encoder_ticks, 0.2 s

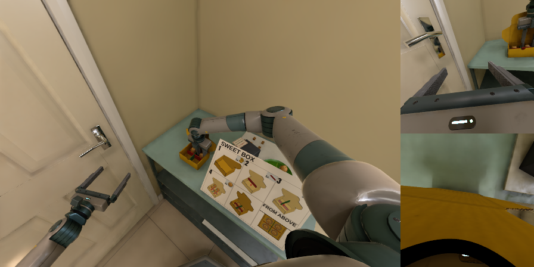R joints 72 29 -100 81 -113 74 115, 670 -218 35, 10 -14 -98, -83 -56 0, 38. L joints 4 47 -33 109 -19 -10 -126, 625 240 130, 87 -46 -18, -48 -87 -11, 128. Torso joints 806. Base. Camera 134 -25 755, 69 -23 -69, -32 -95 0
2867,2383,914,2973,758,2885,3358,38,2089,2577,1675,3291,1831,1936,613,128,806,0,0,2048

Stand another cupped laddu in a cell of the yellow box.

2871,2385,915,2979,761,2890,3358,38,2090,2577,1675,3291,1831,1936,613,128,806,0,0,2048
